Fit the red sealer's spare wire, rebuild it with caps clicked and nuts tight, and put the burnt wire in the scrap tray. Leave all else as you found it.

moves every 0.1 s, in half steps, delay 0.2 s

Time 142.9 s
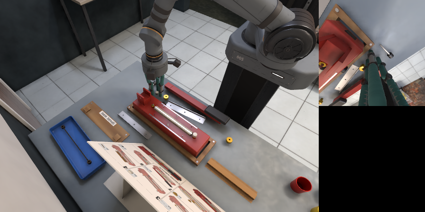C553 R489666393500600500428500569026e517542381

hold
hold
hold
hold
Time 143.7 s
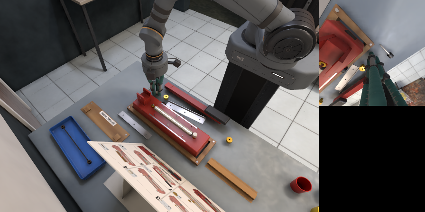C553 R489666393500600500428500569013e517542381

R500446496
R499416492e536444480
R498402482e541442472
R497404468
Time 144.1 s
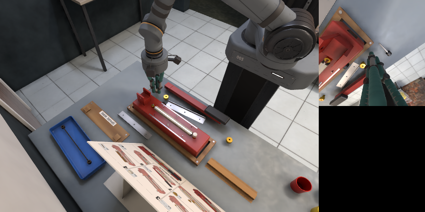C553 R489660393499600500428500569013e520537380

R493420453
R490444439
R490468425500500498500
R489490412
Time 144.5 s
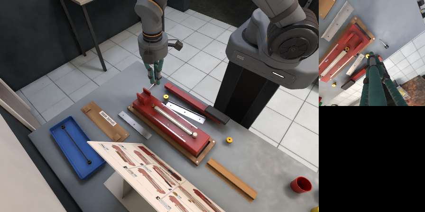C553 R488639385499600500428500570013e530524371

R489512416
R493536435
R494546461
R498540484
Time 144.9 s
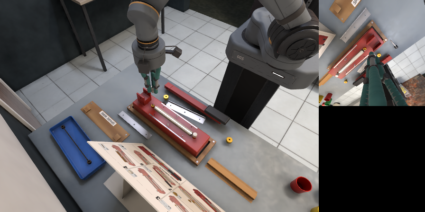C553 R486637369501600501428500570013e529524363

R500526496
hold
R500502500
hold
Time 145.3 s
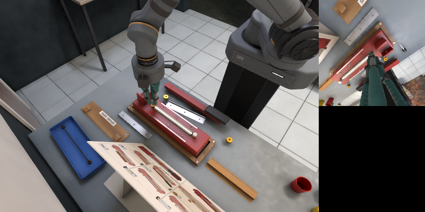C553 R485645364500600500428500569013e526529360

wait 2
R500502502
R500506502
R500510502
R500510500
